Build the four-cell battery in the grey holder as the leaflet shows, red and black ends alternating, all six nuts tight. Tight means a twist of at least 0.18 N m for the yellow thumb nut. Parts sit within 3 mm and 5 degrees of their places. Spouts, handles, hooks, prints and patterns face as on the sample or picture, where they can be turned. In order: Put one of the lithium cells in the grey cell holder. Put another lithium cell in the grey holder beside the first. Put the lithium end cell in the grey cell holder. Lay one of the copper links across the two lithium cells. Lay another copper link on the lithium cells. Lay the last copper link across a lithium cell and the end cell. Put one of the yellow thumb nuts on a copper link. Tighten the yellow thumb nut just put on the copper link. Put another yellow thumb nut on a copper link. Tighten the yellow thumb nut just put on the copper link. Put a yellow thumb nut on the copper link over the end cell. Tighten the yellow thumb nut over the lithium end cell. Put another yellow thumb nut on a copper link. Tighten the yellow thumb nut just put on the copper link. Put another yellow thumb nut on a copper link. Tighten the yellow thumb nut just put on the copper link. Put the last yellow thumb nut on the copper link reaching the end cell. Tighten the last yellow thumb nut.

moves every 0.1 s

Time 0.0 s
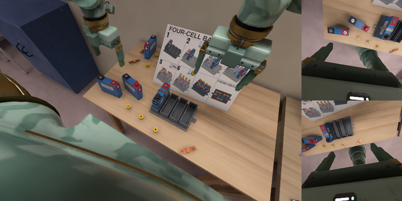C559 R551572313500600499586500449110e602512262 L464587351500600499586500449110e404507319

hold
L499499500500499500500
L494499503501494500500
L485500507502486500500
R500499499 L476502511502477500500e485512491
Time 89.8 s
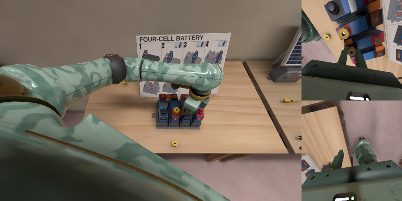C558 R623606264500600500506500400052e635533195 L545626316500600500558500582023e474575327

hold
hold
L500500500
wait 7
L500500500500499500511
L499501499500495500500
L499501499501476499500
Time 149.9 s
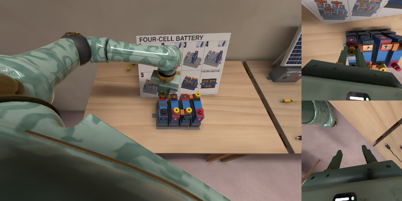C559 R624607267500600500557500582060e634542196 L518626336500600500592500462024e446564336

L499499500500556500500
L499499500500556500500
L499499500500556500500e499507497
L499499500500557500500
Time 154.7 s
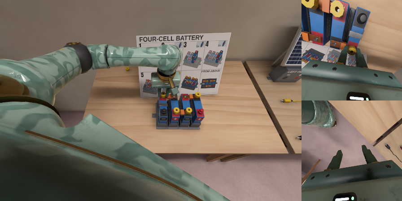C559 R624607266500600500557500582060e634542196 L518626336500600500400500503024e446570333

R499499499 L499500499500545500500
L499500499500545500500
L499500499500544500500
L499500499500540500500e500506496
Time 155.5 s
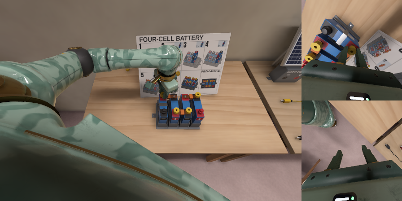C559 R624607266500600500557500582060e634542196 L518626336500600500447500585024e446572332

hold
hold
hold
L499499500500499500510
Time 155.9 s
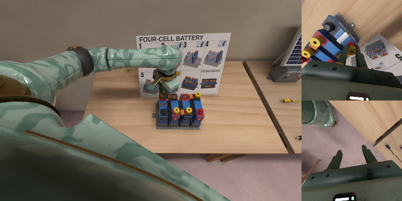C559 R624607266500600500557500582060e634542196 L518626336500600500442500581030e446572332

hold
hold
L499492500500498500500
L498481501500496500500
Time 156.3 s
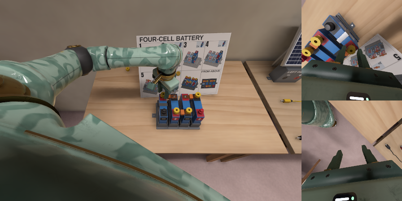C559 R624607266500600500557500582060e634542196 L518624336500600500440500580034e446571332

L490478505500488500500
L479482511500476500518
L467490516500463500500
L459498520500455500500
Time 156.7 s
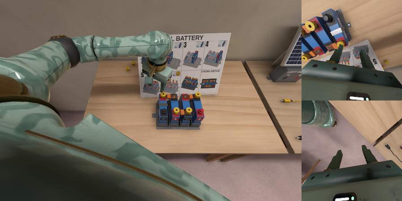C559 R624607266500600500557500582060e634542196 L508617341501600500413500549052e437565334

L456503523499450500500
L456505523500449500500
L456507523500449501500
L455509524500449501500
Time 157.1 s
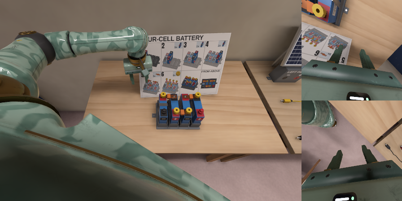C558 R624607266500600500557500582060e634542196 L489620352500600500403500474052e421560331

L456510524500450500500
L457510525500449500500
L459510527500449500500
L461512530501450500500
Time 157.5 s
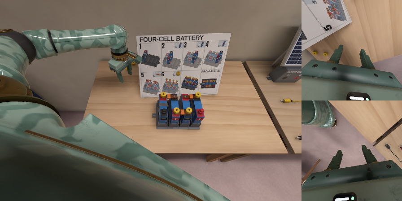C558 R624607266500600500557500582060e634542196 L471625363501600500448500414052e411556326

L467515536501451501500
L473519542500452501500
L481521546500455500500
L488521547501460500500
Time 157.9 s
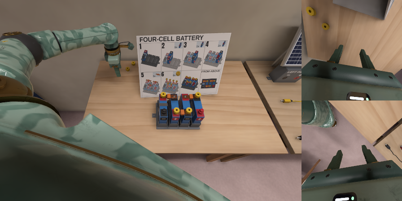C559 R624607266500600500557500582060e634542196 L460633382500600499516499401052e414558327

L493517538501470501500
L497512526501480501500
L499506514501489500500
L500502505
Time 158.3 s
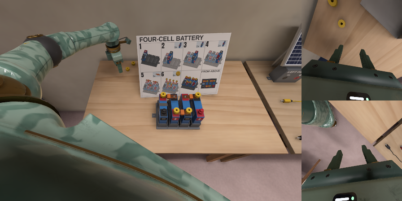C559 R624607266500600500557500582060e634542196 L458638392500600499542499409052e424562331

hold
hold
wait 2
L501499500
hold
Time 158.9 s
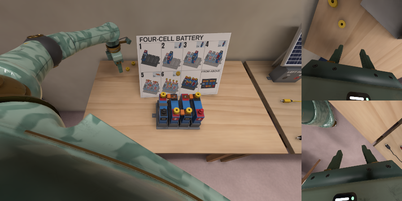C559 R624607266500600500557500582060e634542196 L458638392500600500541500409052e425562331

hold
L500500500
B502501500
B508504500
B514507500
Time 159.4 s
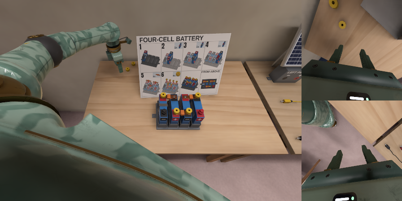C558 R624607267500600500557500582060e634542196 L459638392500600500541500409052e425562332

B519509500
B522511500
B522511500
B520510500
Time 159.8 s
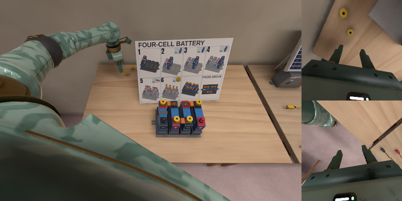C559 R624607266500600500557500582060e634542195 L459638392500600500541500409052e425562331

B515507500
B509505500
hold
hold
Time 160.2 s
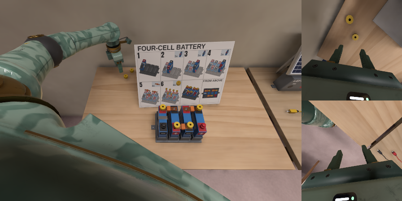C559 R624607266500600500557500582060e634542195 L459638392500600500541500409052e425562331

hold
hold
hold
hold
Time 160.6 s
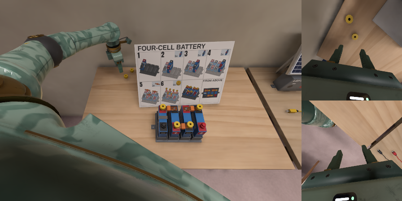C559 R624607266500600500557500582060e634542195 L459638392500600500541500409052e425562331

hold
hold
hold
hold
R500504500e500509500 L500504499e500508499
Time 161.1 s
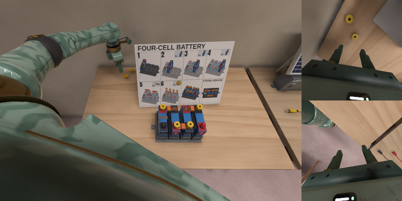C559 R624607266500600500557500582060e634542196 L459638392500600500541500409052e425562331

R500512500e499523499 L500513499e500521498
R500520500e500533499 L500521499e500530497
R500521500e500533499 L500521500e500531498
R500518500e500530499 L500517500e499528498
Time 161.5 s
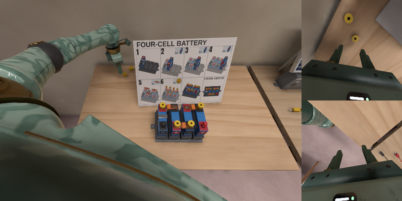C559 R623608265500600500557500582060e633547194 L458639390500600500541500409052e424567328

R499510499e500522499 L500510499e499520499
R499502499e499511499 L500502500e500509499
hold
hold
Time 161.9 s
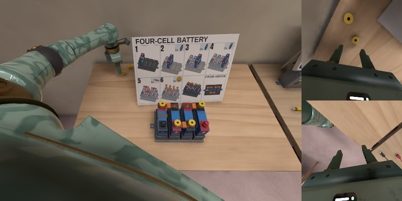C559 R622606264501600500557500582060e632550193 L457638390500600500541500409052e423568327

hold
hold
L508502500500499500500
L516506501500497500500
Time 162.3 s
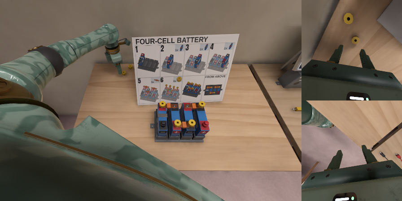C558 R622607264500600500557500582060e632550193 L458638390500600500542500409052e424569327

L517513502
L511518501500498500500
L505518500500499500500
L501516500
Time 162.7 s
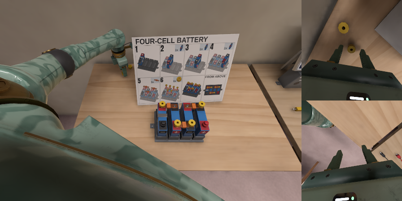C559 R622607264500600500557500582060e632550193 L464645390500600500545500411052e431572328

L500510500
hold
hold
L499499499500500500460
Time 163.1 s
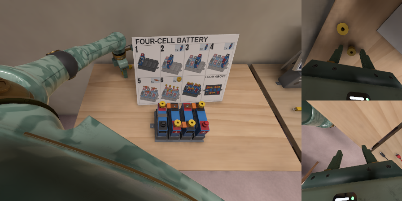C559 R622607264500600500557500582060e632550193 L464648391500600500545500411052e433573328

L500500499500500500460
L500500500500500500460
hold
hold
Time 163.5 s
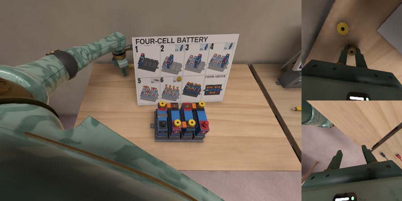C558 R622607264500600500557500582060e632550193 L464648391500600500545500411023e433573328

hold
L500489498
L499477494500502500500
L495468481500505500500
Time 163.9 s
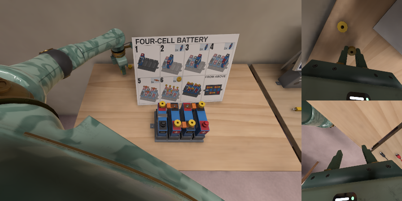C559 R622607264500600500557500582060e632550192 L463641388500600500543500410023e429571328

L493463467500508500500
L495463455499507499500
L500466448
L509469445499494500500
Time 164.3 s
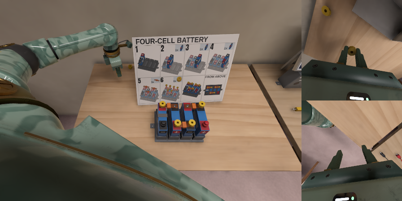C558 R622607264500600500557500582060e632550193 L462626369500600501537501407023e410563322

L519471446499484500500
L530474450498476500500
L539478455498472499500
L546481460499471499500
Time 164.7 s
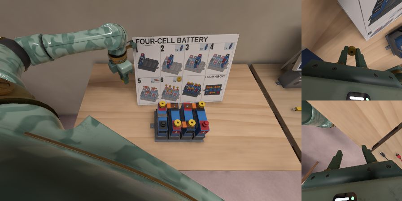C558 R622607264500600500557500582060e632550193 L476616348500600500567500426023e407559322

L550482464499471500500
L552483466499471500500
L554484468500471500500
L554486469500472500500
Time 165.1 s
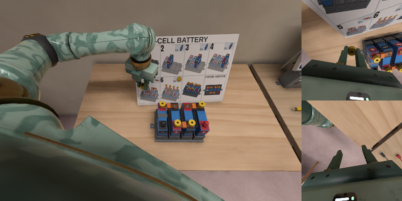C559 R622607264501600500557500582060e632550193 L498609334500600500592500460023e424561331

L555487470500472499500
L555490470500472499500
L553493471499473499500
L545501475499477499500e549501502
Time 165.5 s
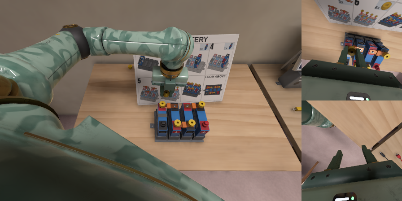C558 R622607264500600500557500582060e632550193 L521606322500600500600500499023e448559337

L534509481500482499500e536508497
L520514488500488499500e520511495
L509515494500494499500e508512495
L502510498
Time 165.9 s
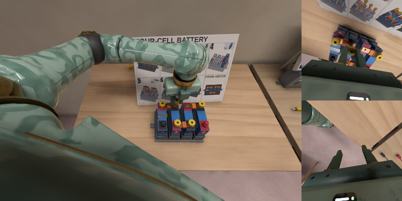C558 R622607264500600500557500582060e632550193 L529611317500600500599500514023e459562336

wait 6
L499499500
hold
hold
L500500500
L500500500500501500500
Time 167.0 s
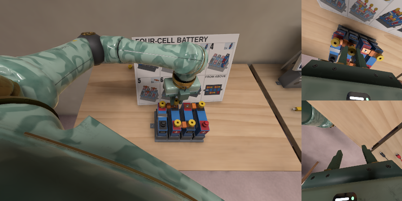C558 R622607264500600500557500582060e632550193 L529612317501600500599500513023e459563336

L500502500500505500500
L500505500500510500500
L500507499500511500500
L499507499500509500500
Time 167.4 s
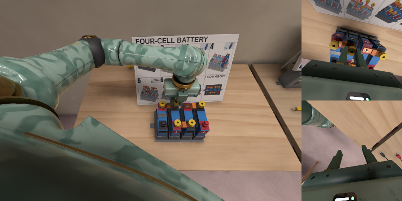C559 R622607264500600500557500582060e632550193 L529614317500600500600500500023e459565335

L499507500500505500500
L499507500500505500500
L500504499500523500500
L499501500500544500500e500510495
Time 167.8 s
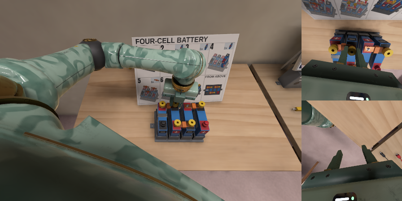C558 R622607264500600500557500582060e632550193 L529616317500600499597500475023e458567334

L499501500500554500500
L499501500500556500500e499512494
L499501500500555500500
L499501500500555500500
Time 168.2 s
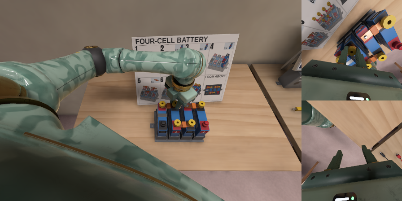C558 R622607264500600500557500582060e632550193 L529616317500600500547500412023e458571332

L498501500500556500500e499512493
L498501500500556500500
L499501500500556500500e500513492
L499501500500556500500
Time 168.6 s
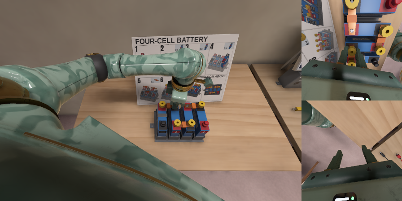C558 R622607264500600500557500582060e632550193 L529616318500600500467500406023e459576329

L499501500499556500500e500513491
L499501500499556500500
L499501500499556500500
L499501500499556500500
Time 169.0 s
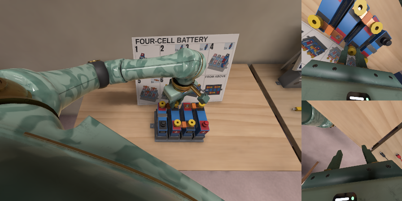C558 R622607264500600500557500582060e632550193 L529616318500600501408500461023e459580326

L499501500499556500500e500504497
L499501500499555500500e499500501
L499501500499556500500e499498502
L499501500499556500500
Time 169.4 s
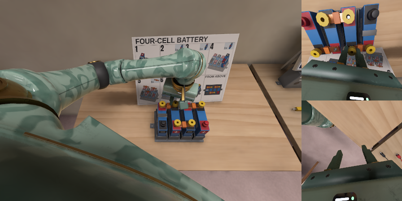C558 R622607264500600500557500582060e632550193 L529616318501600501409500541023e459581326

L499501500499556500500e500500499
L499501499499556501500
L499501499499556501500e501500500
L499501499499556500500
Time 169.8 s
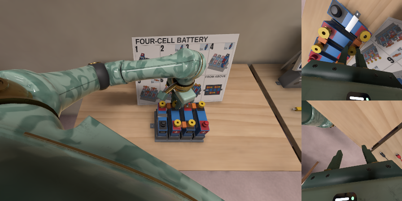C558 R622607264500600500557500582060e632550193 L529616318501600501469500595023e460581325

L499501499499556501500e500499501
L499501499499556501500
L499501499499556501500
L499501499499551501500
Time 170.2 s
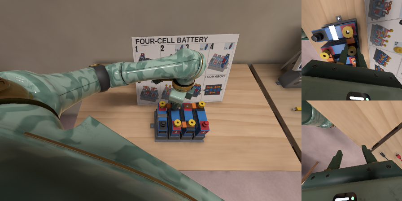C558 R622607264500600500557500582060e632550193 L529616318501600500548499588023e460583324

L499501499499532501500
L499501499500513501500
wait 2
L500500500500500500500
hold
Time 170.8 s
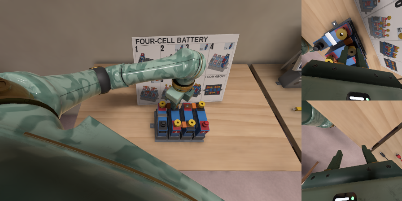C558 R622607264500600500557500582060e632550193 L529616318501600500565499576023e460584323

hold
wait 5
L500500500500500500511
L499500499500499500500
L499501499500494501500
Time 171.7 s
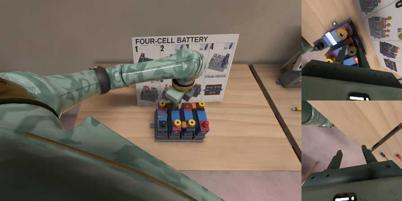C559 R622607264500600500557500582060e632550193 L529616317501600500564499577034e460584323

L499500500500475501500
L500499500500456500500
L500499501500446500500e498490508
L500499501500445500500
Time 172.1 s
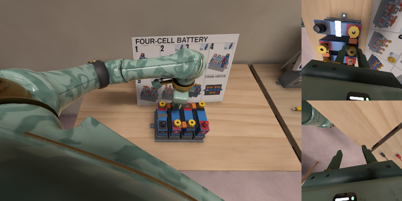C559 R622607264500600500557500582060e632550193 L529616318500600500504500600034e460580326

L499500500500445500500
L499499500500444500500
L499499500500444500500e499490507
L500499500500445500500
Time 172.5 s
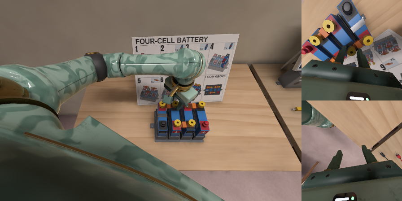C558 R622607264500600500557500582060e632550193 L529616318500600500429501571034e459575329

L500500500500445500500
L499499500500445500500e500491505
L499499500500445501500
L500499499500445500500
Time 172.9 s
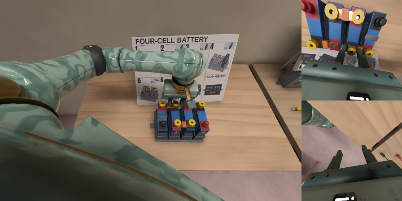C558 R622607264500600500557500582060e632550193 L529616318500600500400500496034e458571332

L500500499500445500500
L500500500500445500500e500492504
L500499500500445500500
L500499500500445500500
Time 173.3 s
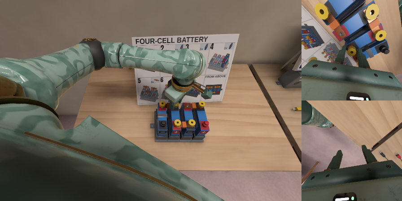C559 R622607264500600500557500582060e632550193 L529616317501600500435500424034e458567334

L500499500500445500500
L500500500500444500500e501493503
L500499500500445500500
L499499499499445500500
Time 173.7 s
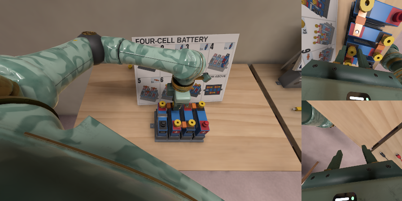C559 R622607264500600500557500582060e632550193 L529616318500600500512500401034e459563336

L499499500499445500500
L500500500500445500500e501493502
L500500500500445500500
L500499499500448500500
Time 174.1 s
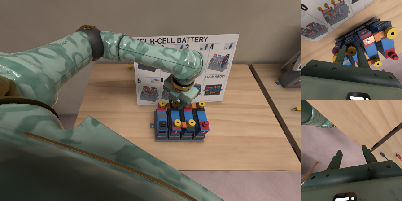C558 R622607264500600500557500582060e632550193 L529616318500600500581500441034e459559337

L500499500500464500500
L500500500500483500466
hold
L499499500500501500500
